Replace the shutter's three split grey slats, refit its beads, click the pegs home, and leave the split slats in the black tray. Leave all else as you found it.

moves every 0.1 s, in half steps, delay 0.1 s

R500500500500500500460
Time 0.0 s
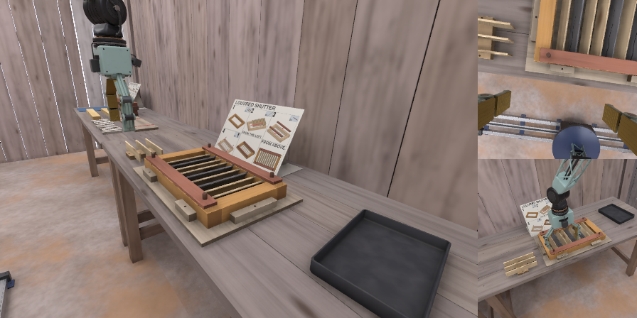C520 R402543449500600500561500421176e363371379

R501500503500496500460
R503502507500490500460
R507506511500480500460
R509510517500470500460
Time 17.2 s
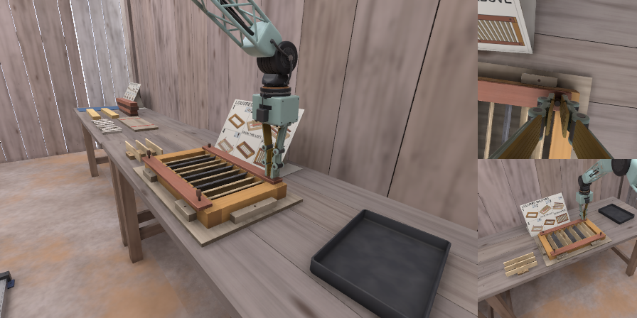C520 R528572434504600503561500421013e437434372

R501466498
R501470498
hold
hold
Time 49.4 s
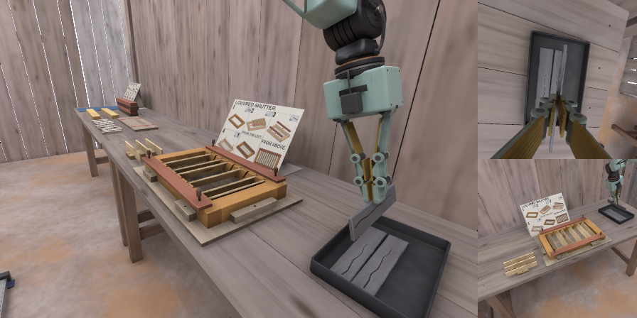C520 R575555360524593473563464431006e452434343

R580536440477498477500
R555544458484498484500
R531538479
R513520494495498492500
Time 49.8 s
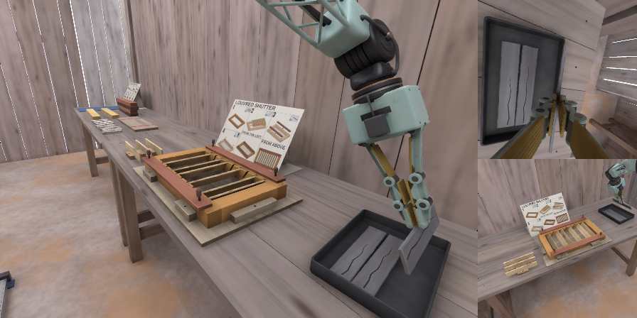C520 R587562351532587464559451436006e457445343

hold
hold
hold
hold
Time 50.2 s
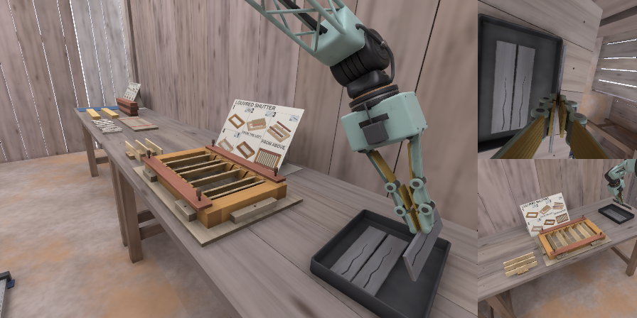C520 R588563351534586463559450437006e457445343

hold
R498514499
R498530499
R499554497
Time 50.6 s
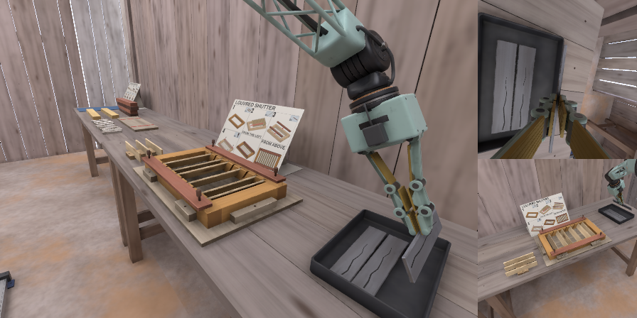C520 R587566351534587463559450436006e457446343

R498568499
R500568500
R500558500
R500538500
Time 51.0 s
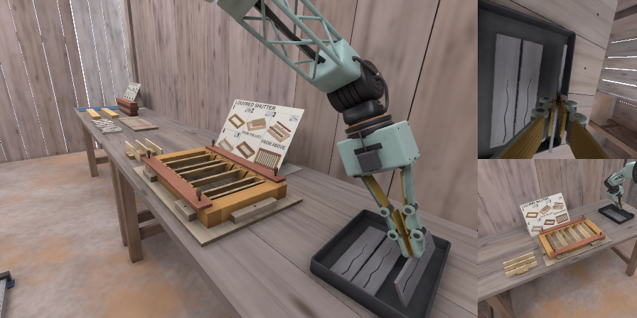C520 R587581350534586463559450437006e460455344

R500526500503500499520
R500512500
hold
R500500500
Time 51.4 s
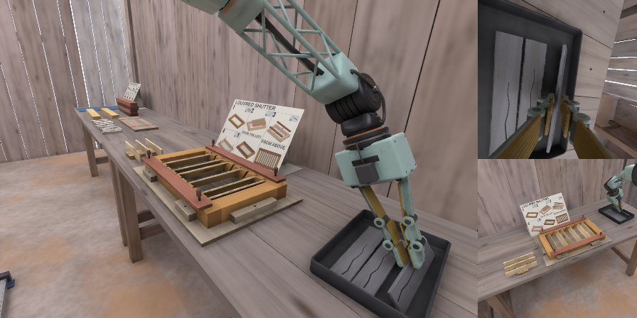C520 R587583350534587463558450436026e460456344

hold
hold
hold
hold
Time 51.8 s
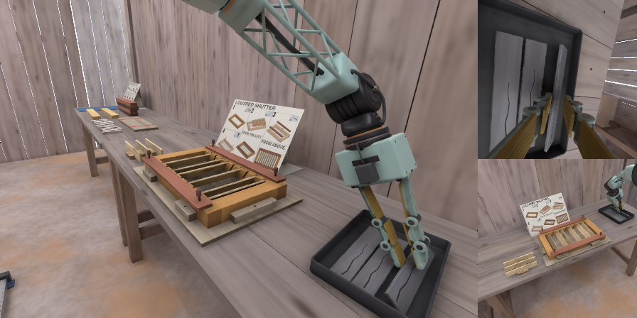C520 R587583350534587463559450436026e460456344

R494486506
R487468513
R477436523
R468418530
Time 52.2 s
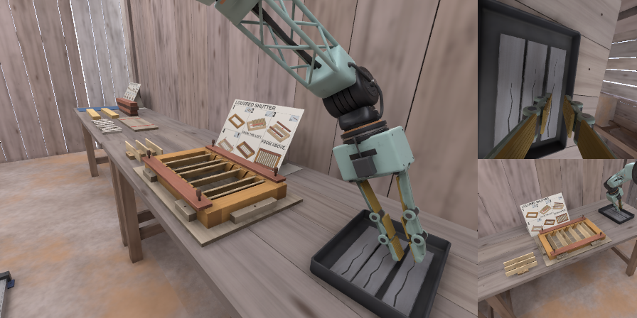C520 R585577353535587464558450436026e458450345

R457406537499498502500
R447414543500496504497
R432442552500492507500
R420470564499488509500
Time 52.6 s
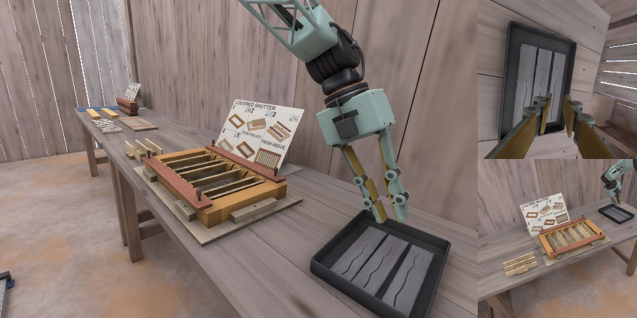C520 R574560362536587466561450439024e449431349

R414492570498484511500
R410498572500482512500
R410500570500484512500
R410500572500484512500
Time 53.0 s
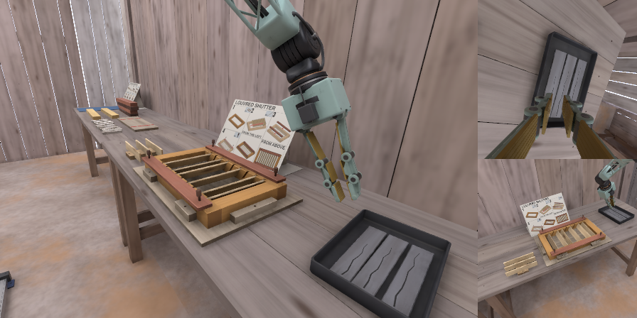C520 R556558377536588469571453447023e439419356

R413502572500482512500
R411500571502482513500
R411500571502484513500
R411502571502484513500
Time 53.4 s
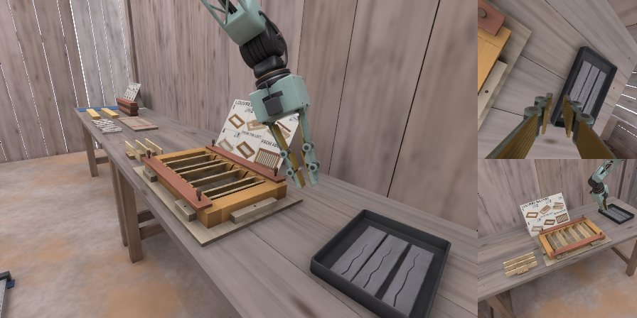C520 R537559392534590474580457457023e429411363

R410502572502482513500
R410500572500482512500
R411502571501482510500
R410502572503482511500
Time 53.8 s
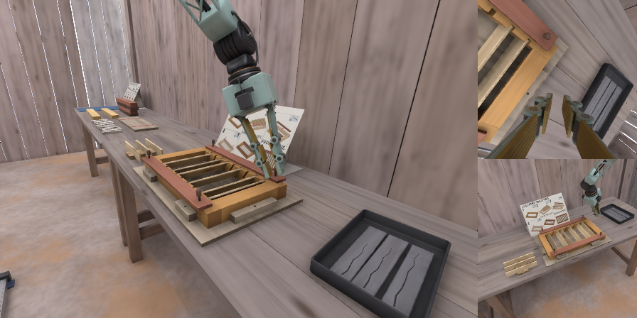C520 R519559407533592478587462469023e419405370

R411500571502484513500
R410502572500484512500
R410502572500482512500
R410500572503482511500
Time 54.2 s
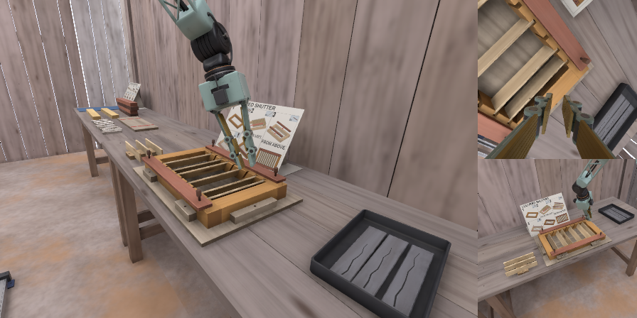C520 R500559422530594483592467480023e409401377

R413502572503482511500
R411502571503482511500
R410502572500482512500
R411500571501482510500
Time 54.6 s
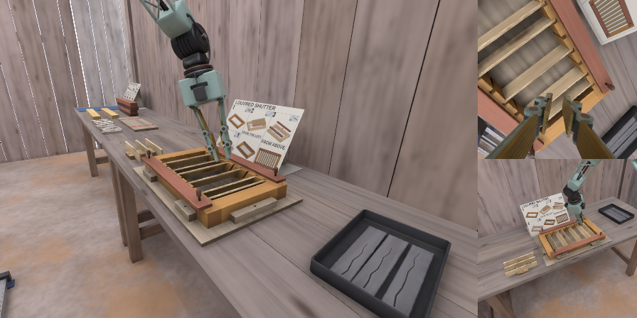C520 R481559437527595487596472493023e400398384

R412502573503482511500
R411500571503482511500
R413500572501482510500
R412500573501482510500
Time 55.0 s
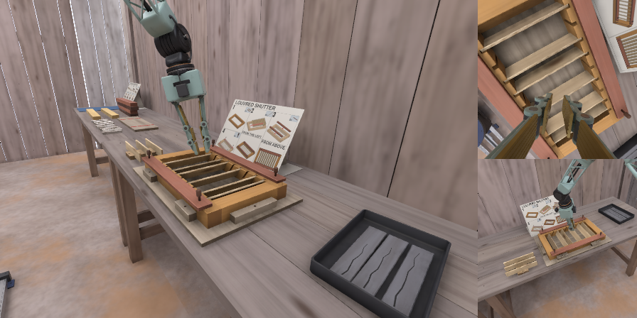C520 R463559452523597490597477505023e390397391

R410500572503482511500
R410500572503482511500
R411500571503482511500
R413502572501482510500
